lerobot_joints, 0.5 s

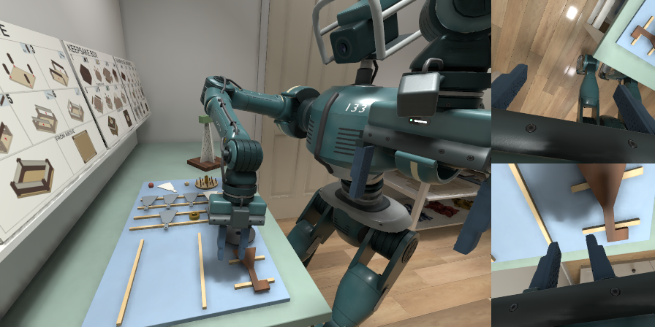R joints 103 3 -111 90 94 -63 13, 446 70 870, 16 10 -98, -95 30 -12, 33. L joints 104 70 -71 121 -67 115 -124, 332 300 1072, 0 0 -100, 0 -100 0, 110. Torso joints 336. Base. Camera 612 413 1209, -46 -82 -34, -88 48 4
{"right_j1.pos": 102.5, "right_j2.pos": 3.4, "right_j3.pos": -111.1, "right_j4.pos": 90.2, "right_j5.pos": 94.0, "right_j6.pos": -63.5, "right_j7.pos": 12.7, "right_grip.pos": 30, "left_j1.pos": 104.1, "left_j2.pos": 70.4, "left_j3.pos": -70.8, "left_j4.pos": 120.7, "left_j5.pos": -67.5, "left_j6.pos": 114.7, "left_j7.pos": -123.6, "left_grip.pos": 100, "t1.pos": 336.3, "forward.pos": 0.0, "left.pos": 0.0, "turn_left.pos": 0.0}

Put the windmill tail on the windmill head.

{"right_j1.pos": 98.3, "right_j2.pos": -2.9, "right_j3.pos": -112.5, "right_j4.pos": 86.6, "right_j5.pos": 99.7, "right_j6.pos": -67.7, "right_j7.pos": 11.1, "right_grip.pos": 30, "left_j1.pos": 104.2, "left_j2.pos": 70.4, "left_j3.pos": -70.8, "left_j4.pos": 120.7, "left_j5.pos": -67.5, "left_j6.pos": 114.7, "left_j7.pos": -123.6, "left_grip.pos": 100, "t1.pos": 335.9, "forward.pos": -0.1, "left.pos": 0.1, "turn_left.pos": 0.0}
